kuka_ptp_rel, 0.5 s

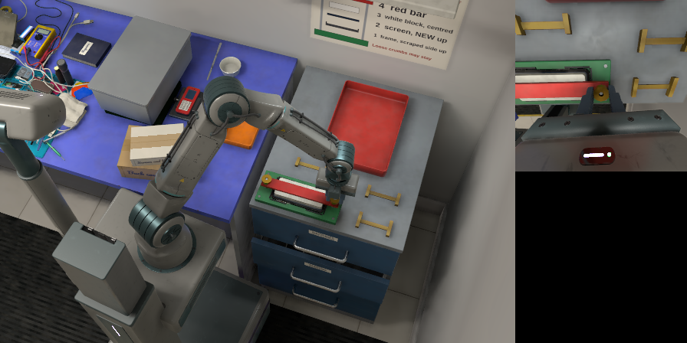R joints 21 37 -37 106 30 46 97, 390 -370 62, 0 0 -100, 17 -99 0, 27. Torso joints 426. Base. Camera -461 -603 1689, 44 25 -86, 43 -90 -4

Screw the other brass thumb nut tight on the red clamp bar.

PTP_REL {A1 -9.27, A2 5.78, A3 -13.72, A4 0.31, A5 12.17, A6 4.94, A7 50.45}
GRIP(0.0)
